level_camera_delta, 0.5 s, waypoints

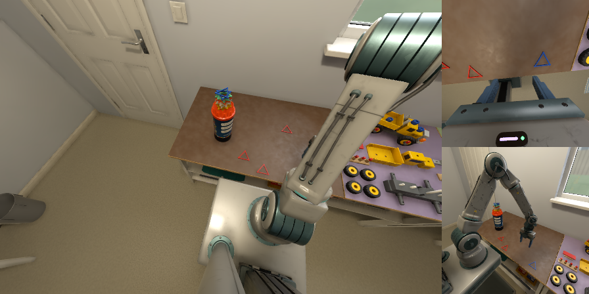R 437 635 292, -4 99 -16, 96 0 -28, 73. Base. Camera 1538, 0 87 49, 100 0 0

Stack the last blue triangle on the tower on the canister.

R604625439495550502500 B500500500
